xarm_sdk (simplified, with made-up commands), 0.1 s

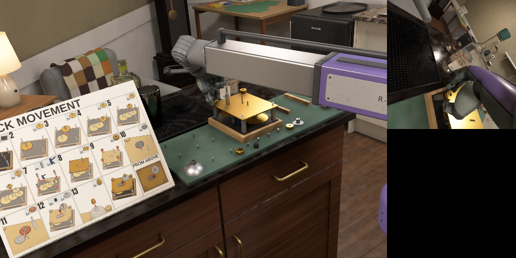R 748 375 101, -11 -18 -98, 85 -53 0, 27, tips 14 26 122, 24 68 123, 6 68 123, -8 30 74, -17 30 64. Base. Camera -412 626 599, 88 -13 -45, -21 -97 -12
arm.set_servo_cartesian([748.3, 375.0, 100.8, -179.9, 12.2, 58.1])
arm.set_gripper_position(247)
arm.move_thumb(14.2, 26.2, 121.5)
arm.move_index(24.0, 68.1, 122.6)
arm.move_middle(6.4, 68.5, 122.6)
arm.move_ring(-8.5, 30.2, 73.7)
arm.move_little(-17.0, 30.3, 63.5)
base.move(0.0, 0.0, 0.0)

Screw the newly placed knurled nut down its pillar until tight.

arm.set_servo_cartesian([746.6, 374.8, 100.5, -179.7, 11.8, 86.6])
arm.set_gripper_position(258)
arm.move_thumb(15.2, 25.6, 121.5)
arm.move_index(24.0, 68.9, 122.6)
arm.move_middle(6.4, 69.5, 122.6)
arm.move_ring(-8.5, 31.2, 76.7)
arm.move_little(-17.0, 30.3, 67.5)
